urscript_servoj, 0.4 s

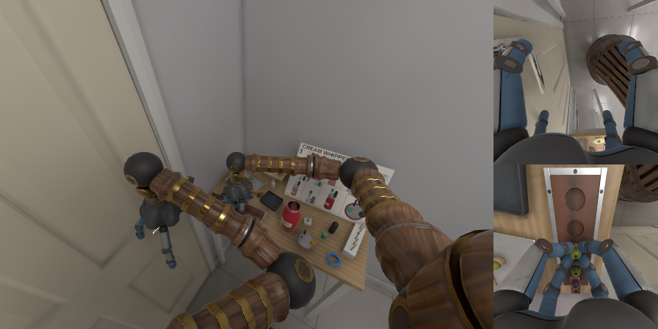R joints 33 71 -100 97 70 -83 -28, 655 -80 39, 0 0 -100, -9 100 0, 17, tips 0 -18 179, 19 0 179, 0 18 179, -19 0 179. L joints 105 -63 -98 137 -76 -115 33, 471 160 221, 0 0 -100, 0 -100 0, 195, tips 0 110 179, 110 0 179, 0 -110 179, -110 0 179. Torso joints 411. Base. Camera 118 -18 811, 72 -14 -68, -19 -98 0
servoj([0.5804, 1.2432, -1.7438, 1.7003, 1.2130, -1.4529, -0.4884]) # right
rq_move(233) # right
set_thumb([0.000, -0.018, 0.179]) # right
set_index([0.019, 0.000, 0.179]) # right
set_middle([0.000, 0.018, 0.179]) # right
set_ring([-0.019, 0.000, 0.179]) # right
servoj([1.8398, -1.1004, -1.7181, 2.3874, -1.3298, -2.0025, 0.5740]) # left
rq_move(0) # left
set_thumb([0.000, 0.110, 0.179]) # left
set_index([0.110, 0.000, 0.179]) # left
set_middle([0.000, -0.110, 0.179]) # left
set_ring([-0.110, 0.000, 0.179]) # left
set_torso([0.411])
set_base([0.000, 0.000, 0.0000])

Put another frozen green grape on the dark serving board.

servoj([0.5808, 1.2427, -1.7444, 1.6992, 1.2113, -1.4510, -0.4897]) # right
rq_move(222) # right
set_thumb([0.000, -0.023, 0.179]) # right
set_index([0.023, 0.000, 0.179]) # right
set_middle([0.000, 0.023, 0.179]) # right
set_ring([-0.023, 0.000, 0.179]) # right
set_base([0.000, 0.000, -0.0003])
